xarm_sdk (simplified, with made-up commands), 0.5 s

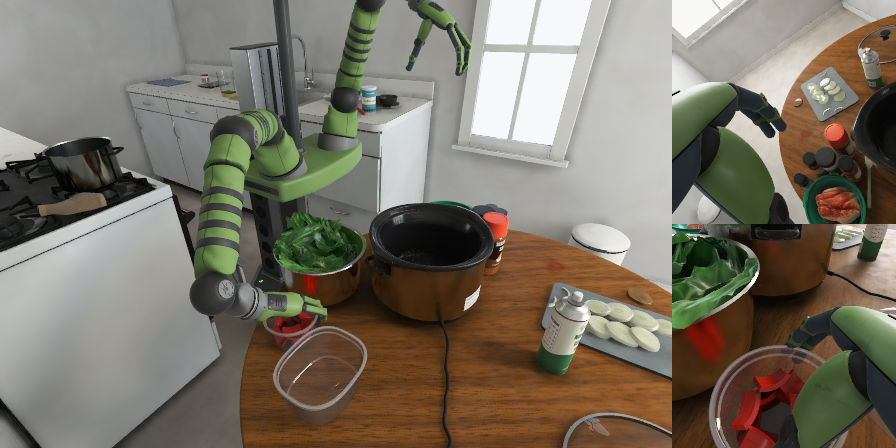R 508 -648 810, -30 38 -88, 78 62 0, 118, tips 15 -30 140, 23 108 143, 6 107 144. L 579 -97 1277, 0 0 -100, -100 0 0, 118, tips 15 27 141, 23 -110 144, 6 -110 144. Camera 977 -1070 1430, -52 68 -52, 81 59 -4
right.set_servo_cartesian([507.6, -647.8, 809.8, 179.8, -28.7, 128.4])
right.set_gripper_position(850)
right.move_thumb(15.4, -29.8, 139.8)
right.move_index(23.2, 107.6, 143.4)
right.move_middle(6.1, 106.9, 143.6)
left.set_servo_cartesian([578.8, -97.3, 1277.0, 179.9, 0.1, -90.0])
left.set_gripper_position(850)
left.move_thumb(15.1, 27.5, 140.9)
left.move_index(23.2, -110.2, 143.8)
left.move_middle(6.1, -110.3, 143.7)

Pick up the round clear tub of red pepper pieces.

right.set_servo_cartesian([507.4, -647.9, 809.5, 179.7, -28.7, 128.4])
right.set_gripper_position(740)
right.move_thumb(15.5, -13.7, 145.7)
right.move_index(22.8, 95.8, 145.0)
right.move_middle(6.2, 100.5, 144.0)
left.set_servo_cartesian([578.9, -97.4, 1276.9, 179.9, 0.0, -90.0])
